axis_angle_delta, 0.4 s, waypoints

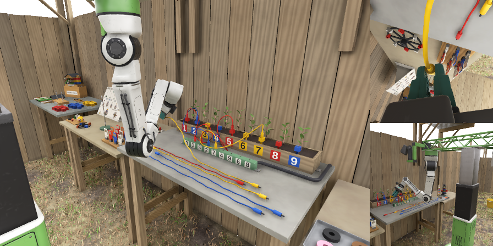R 693 237 192, 17 66 -73, -89 -21 -40, 12. Base. Camera -93 -712 538, 68 67 -30, 70 -72 -2

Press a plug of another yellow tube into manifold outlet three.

position: 2.0 -4.3 -0.4; rotation: -0.57 -0.70 0.44 36.9; gripper: 0.0
base: 0.0 0.0 0.0
